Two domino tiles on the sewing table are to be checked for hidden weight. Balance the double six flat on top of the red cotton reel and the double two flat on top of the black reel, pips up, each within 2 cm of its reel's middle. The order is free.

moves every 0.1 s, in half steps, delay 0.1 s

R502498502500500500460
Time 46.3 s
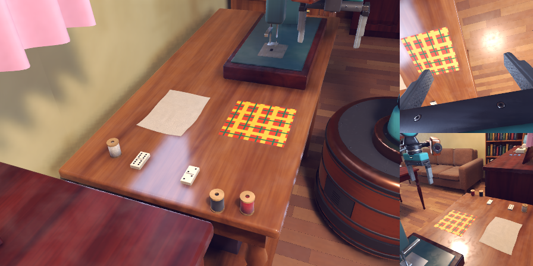C538 R568591444500600500593500462110

R491502495500500500460
R474508485500500500460
R448518470500500500461
R426526457
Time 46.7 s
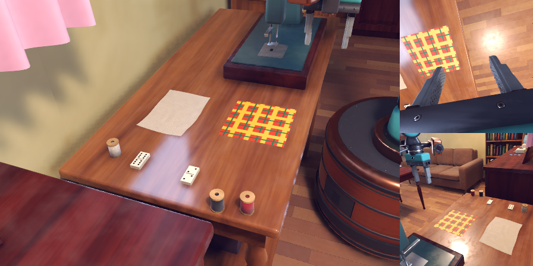C538 R566592443500600500593500462059

R409534447
R398540442
R392544439
R390546437
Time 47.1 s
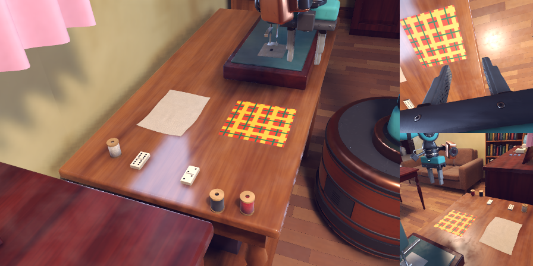C538 R551598434501600500593500462048

R392548437
R392550437
R394552438
R394556438
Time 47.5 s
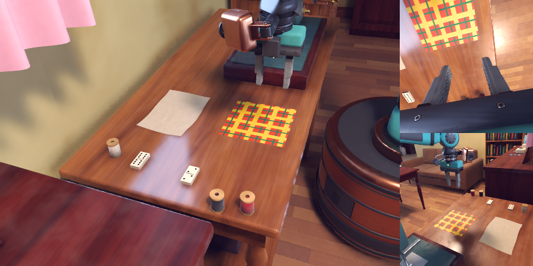C538 R533606424501600500593499462048

R394558440
R396560440
R396562440
R398566440
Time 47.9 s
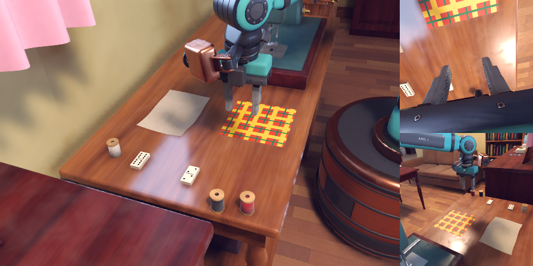C538 R515616414501600500593499462048

R400570442
R403574443
R411572448
R420568453
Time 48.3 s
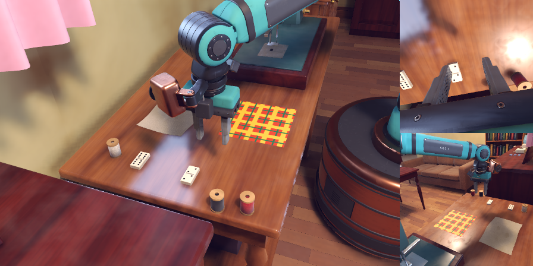C538 R498627405501600500593499462048

R437558463
R452544473
R472528483
R487514492
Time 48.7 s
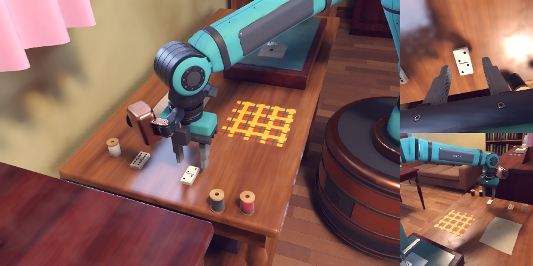C538 R488637399501600500593500462048

hold
hold
hold
hold
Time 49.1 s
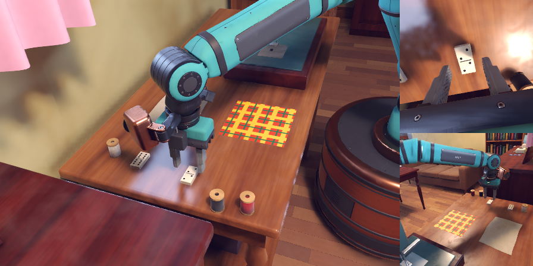C538 R486639398500600500593500462048

hold
R502494502
R504492503
hold
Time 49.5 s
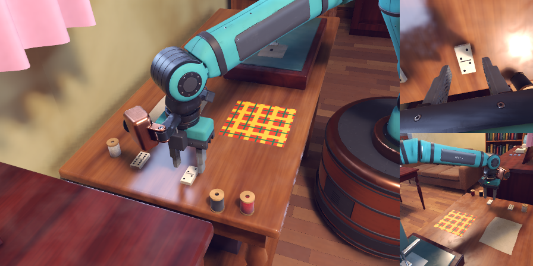C538 R486639398500600500593500462048

hold
hold
R502500500
R500512500
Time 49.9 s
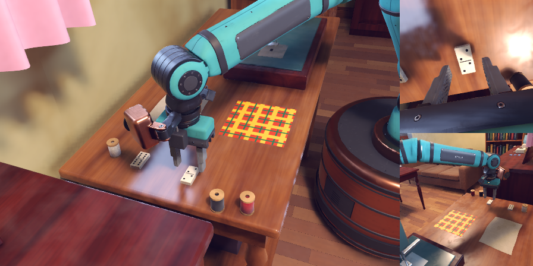C538 R487638398500600500593500462048

R500526500
R500534500
R500534502
R500524502
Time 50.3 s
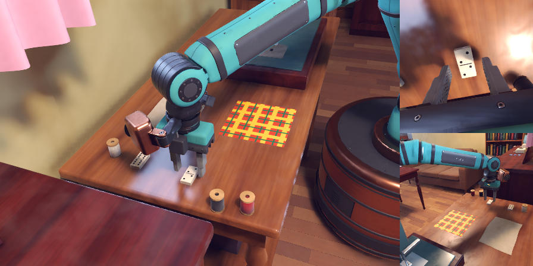C538 R486642398500600500593500462048

R502516502
hold
hold
hold
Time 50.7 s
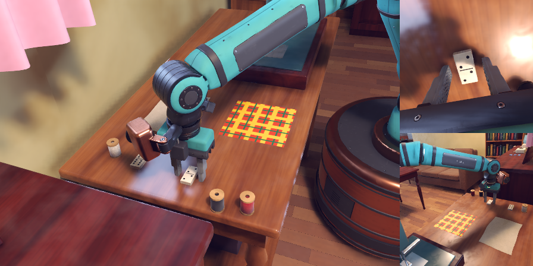C538 R486646398500600500593500462048

hold
R500496500500500500460
R500496500500500500460
R502496500500500500460
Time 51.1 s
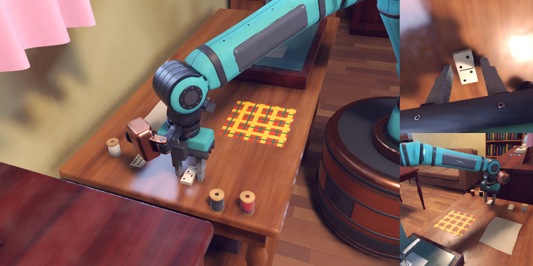C538 R486646398500600500593500462032

R502496502500500500475
hold
hold
R502486502
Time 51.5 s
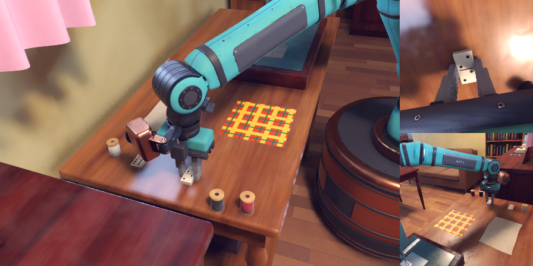C538 R486646398501600500593500462025

R502470500
R504442498
R509414491
R519402476
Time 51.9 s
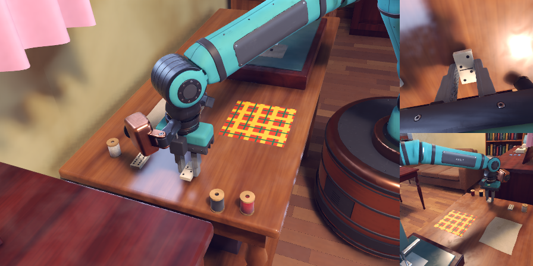C538 R486641398500600500593500462025

R533406454
R541432439
R541460437
R532484450
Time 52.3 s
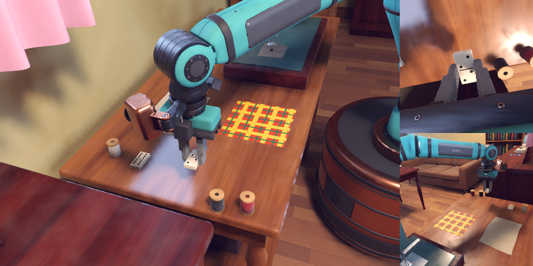C538 R491627390500600500593500462025

R521494471
hold
hold
hold
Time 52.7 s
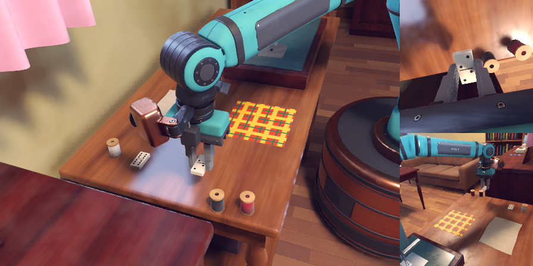C538 R494626385501600500593500462025

hold
hold
hold
hold
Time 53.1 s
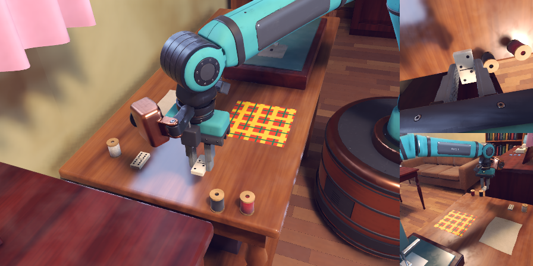C538 R494626385501600500593500462025

hold
R512498484
R522500469
R532506452
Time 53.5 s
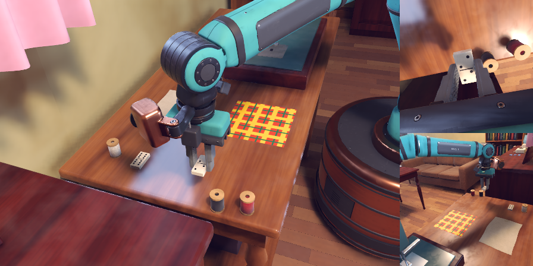C538 R495627383501600500593500462025

R536514445
R531526454
R524534465
R514534482
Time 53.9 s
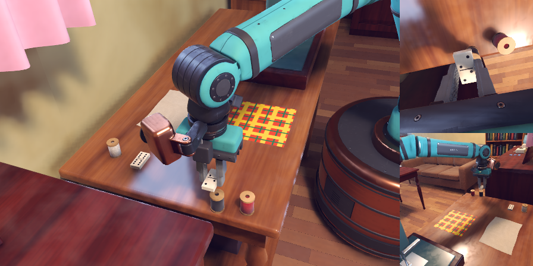C538 R500630376500600501593500462025

R507528493
R504520500
hold
R502504500
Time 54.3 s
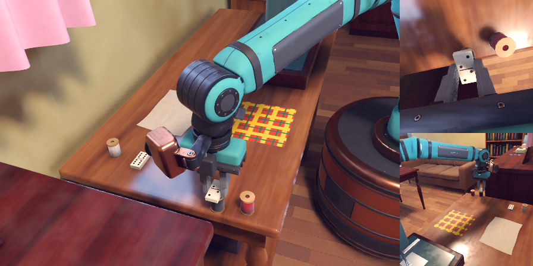C538 R501635375501600500593500462025

hold
hold
hold
R502496502500500502523
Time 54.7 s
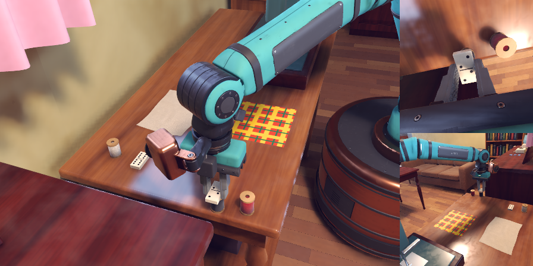C538 R501635374501600500593500462025

hold
hold
hold
R504496503
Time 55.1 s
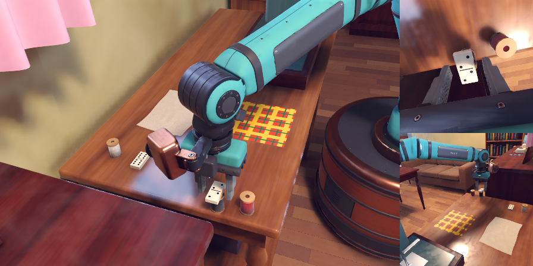C538 R501635374500600500593500462048

R508488515
R514478533
R513462559
R508454582
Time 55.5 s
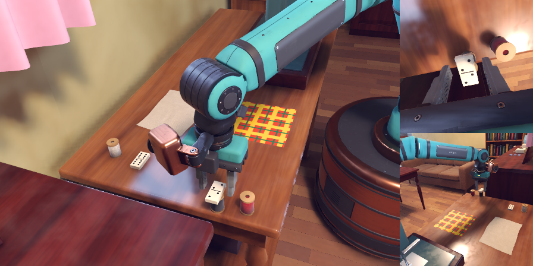C538 R502634377500600500593500462048

R484454603
R459462612
R431474609
R410484604
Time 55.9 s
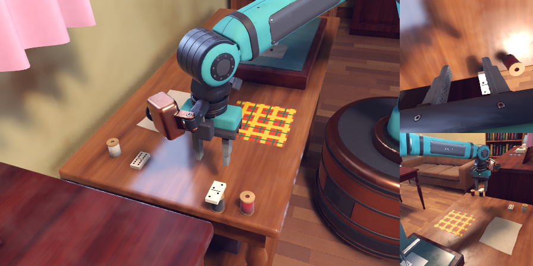C538 R497627395500600500593500462048

R399492597500500500500
R395498595
R392498594
R392500588
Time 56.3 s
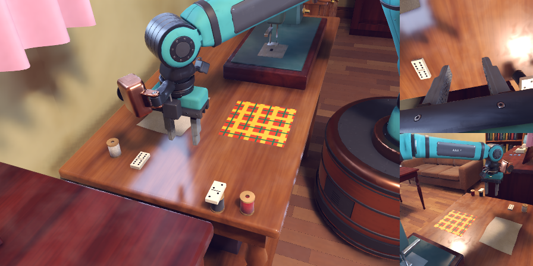C538 R482626409500600500593500462048

R388514570
R390532543
R408550503
R432558472
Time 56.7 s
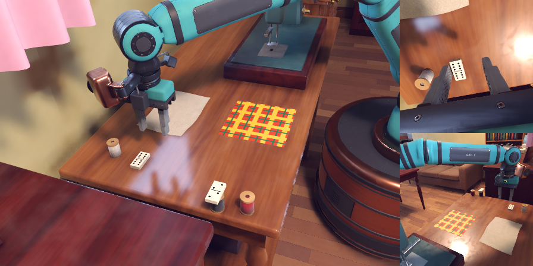C538 R464629419500600500593500462048

R459550457
R477538460
R489520475
R497508488
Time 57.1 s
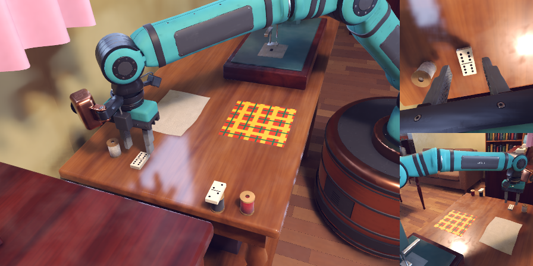C538 R456638414500600500593500462048

hold
hold
hold
R502510500
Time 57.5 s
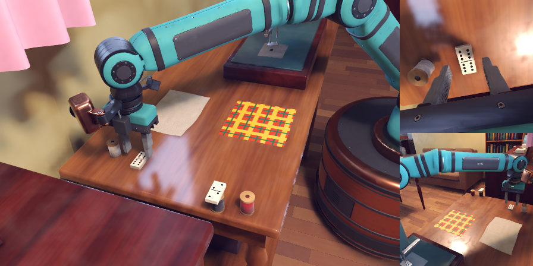C538 R456639413500600500593500462048

R502524502
R502532502
R502532502
R504522502
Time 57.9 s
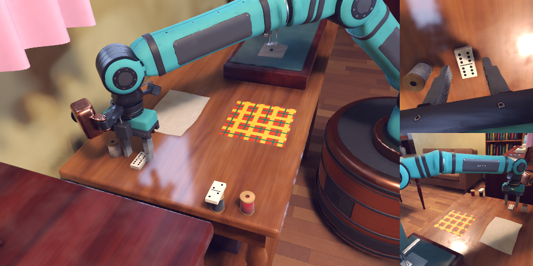C538 R456643413500600500593500462048

R504514500
R502504500
hold
hold
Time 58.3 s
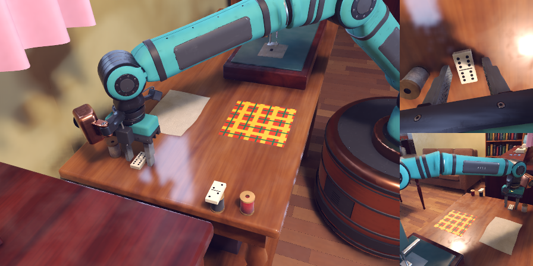C538 R456646412500600500593500462048

hold
R502496502500500500460
R502496502500500500460
R502496502500500500460
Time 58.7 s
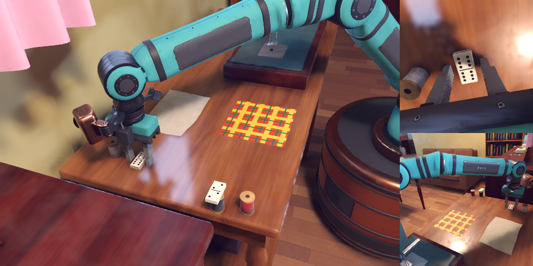C538 R456646412500600500593500462031

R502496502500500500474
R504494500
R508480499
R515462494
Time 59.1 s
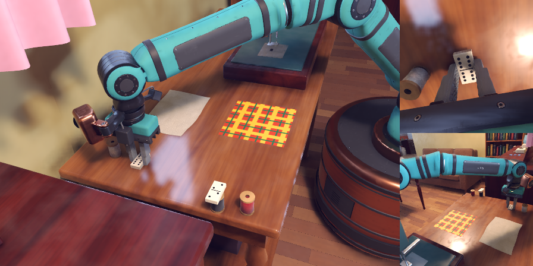C538 R456646413500600500593500462025

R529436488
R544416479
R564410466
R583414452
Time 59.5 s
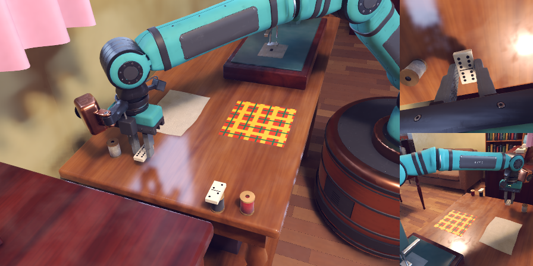C538 R460636410500600500593500462025

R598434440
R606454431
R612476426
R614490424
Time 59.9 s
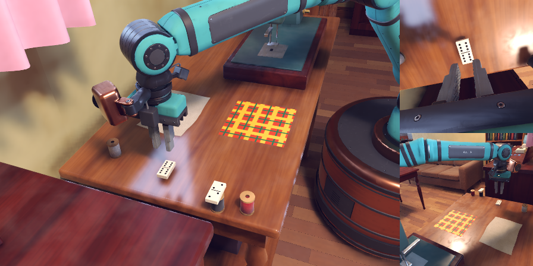C538 R475626400500600500593500462009

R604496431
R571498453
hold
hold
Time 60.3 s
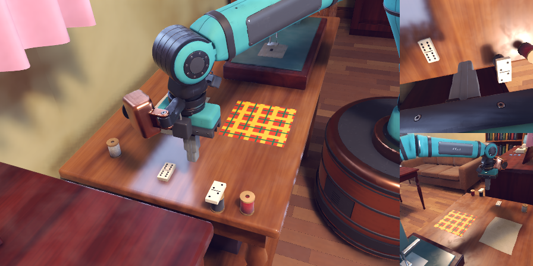C538 R490626390500600501593501462000

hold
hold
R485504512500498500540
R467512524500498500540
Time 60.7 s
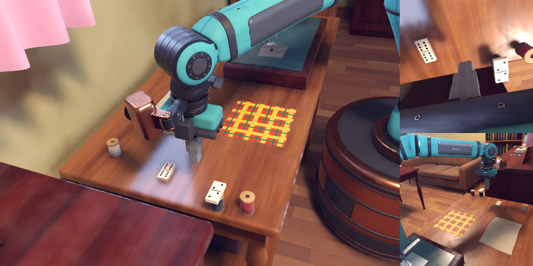C538 R491626390500600500593500462000

R442524539500496500540
R427530549500494500521
R422536554
R426538551500494500500
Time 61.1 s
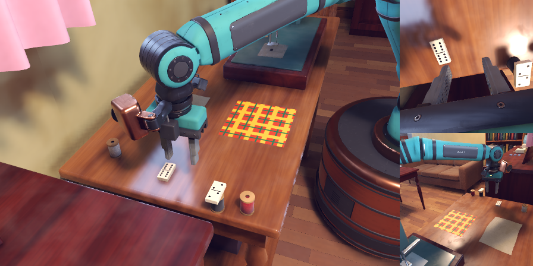C538 R482630396500600500594500465048

R446538537498494502500
R468534522
R489524509
hold
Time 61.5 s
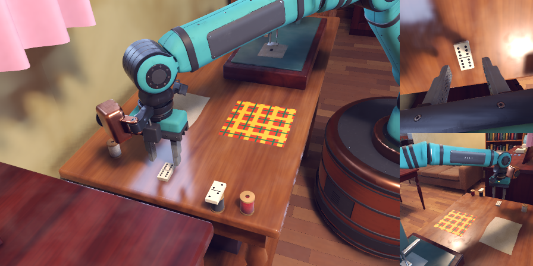C538 R473636401500600500595500468048

hold
R500496502500500500500
hold
hold
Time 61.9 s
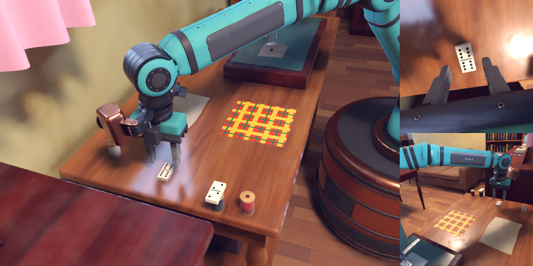C538 R472638402500600500595500468048

hold
R504512502
R504528502
R502538502
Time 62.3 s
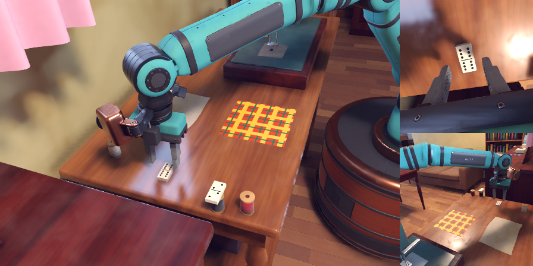C538 R472639402500600500595500468048

R502536502
R502526502
R502518502
hold
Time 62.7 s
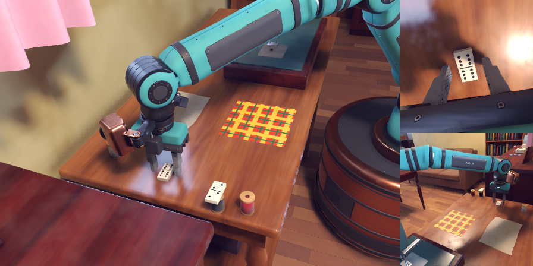C538 R473645402500600500595500468048

hold
hold
hold
R502496500500500500460
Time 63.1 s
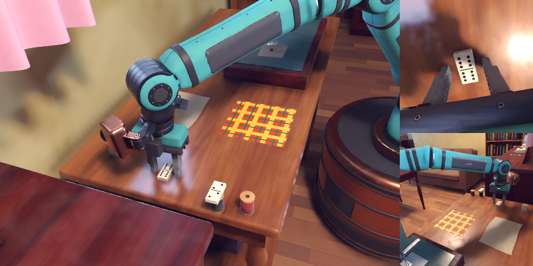C538 R472646402500600500595500468048

R502496500500500500460
R502496500500500500460
R502496502500500500475
hold
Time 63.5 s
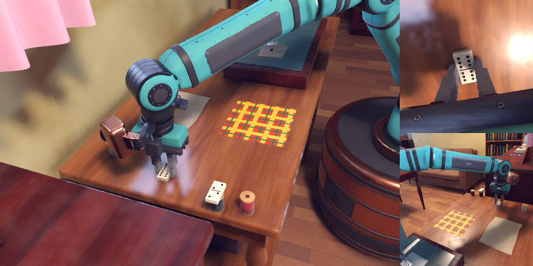C538 R472646402500600500595500468025

hold
R502488502
R502470500
R508444497
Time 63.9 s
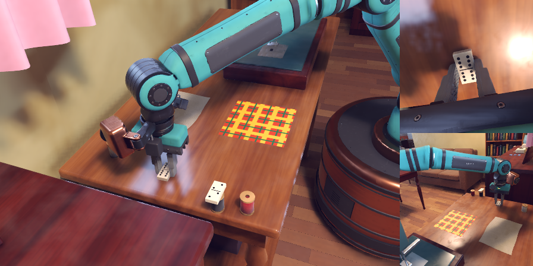C538 R472645402500600500595500468025

R515418492
R534406480
R558408463
R582426448
